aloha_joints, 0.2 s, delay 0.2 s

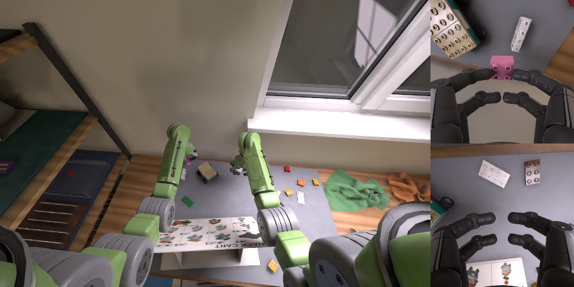R joints -5 -9 53 53 139 119 -117, 507 -163 110, 0 0 -100, -16 -99 0, 16, tips 18 -16 131, 18 16 131, -18 16 131, -18 -16 131. L joints -9 17 18 68 35 -114 -37, 601 126 127, 18 1 -98, -12 99 -1, 25, tips 19 20 131, 18 -21 132, -18 -9 126, -18 9 126. Torso joints 815. Base. Camera 109 -4 875, 61 -3 -79, -5 -100 0
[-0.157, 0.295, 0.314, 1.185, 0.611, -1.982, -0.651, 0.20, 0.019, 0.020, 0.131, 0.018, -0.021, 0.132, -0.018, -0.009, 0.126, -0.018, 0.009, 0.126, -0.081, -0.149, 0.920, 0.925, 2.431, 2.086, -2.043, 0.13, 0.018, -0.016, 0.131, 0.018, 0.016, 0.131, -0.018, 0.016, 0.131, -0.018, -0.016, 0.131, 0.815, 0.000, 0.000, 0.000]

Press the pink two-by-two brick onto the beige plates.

[-0.355, 0.292, 0.334, 1.105, 0.516, -1.963, -0.019, 0.08, 0.019, 0.011, 0.126, 0.018, -0.008, 0.125, -0.018, -0.009, 0.126, -0.018, 0.009, 0.126, -0.082, -0.148, 0.920, 0.925, 2.432, 2.085, -2.042, 0.13, 0.018, -0.016, 0.131, 0.018, 0.016, 0.131, -0.018, 0.016, 0.131, -0.018, -0.016, 0.131, 0.815, 0.000, 0.000, 0.000]
